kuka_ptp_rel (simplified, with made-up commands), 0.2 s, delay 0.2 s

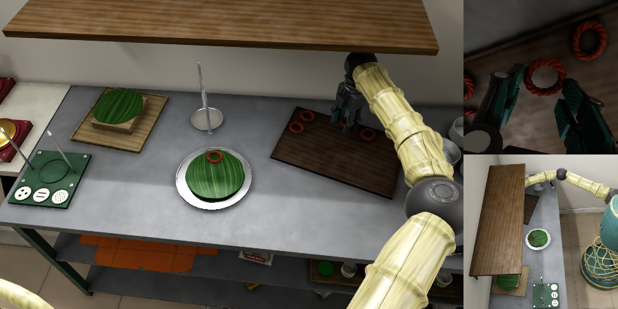R joints 98 38 75 54 -79 -85 70, 972 -424 71, 0 0 -100, -82 -58 0, 50. Torso joints 522. Base. Camera 106 -189 958, 61 10 -78, 12 -99 -4

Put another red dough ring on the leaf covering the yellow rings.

PTP_REL {A1 0.63, A2 0.53, A3 -0.05, A4 6.14, A5 -0.32, A6 0.49, A7 5.53}
GRIP(49.5)
